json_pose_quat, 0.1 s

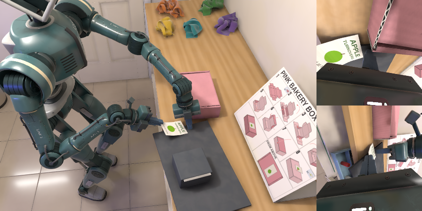R 481 -89 54, 76 35 -54, 46 29 84, 0. L 610 -65 25, 22 -16 -96, 95 25 18, 0. Base. Camera 621 -749 917, -14 65 -74, 98 18 -3
{"right": {"position": [0.481, -0.089, 0.054], "rotation": [0.272, 0.449, 0.755, 0.393], "gripper": 0.000}, "left": {"position": [0.610, -0.065, 0.025], "rotation": [0.137, 0.611, 0.779, 0.005], "gripper": 0.000}, "base": [0.000, 0.000, 0.000]}

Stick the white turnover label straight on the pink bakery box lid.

{"right": {"position": [0.483, -0.088, 0.055], "rotation": [0.271, 0.449, 0.755, 0.393], "gripper": 0.001}, "left": {"position": [0.611, -0.064, 0.019], "rotation": [0.136, 0.611, 0.780, 0.006], "gripper": 0.001}}
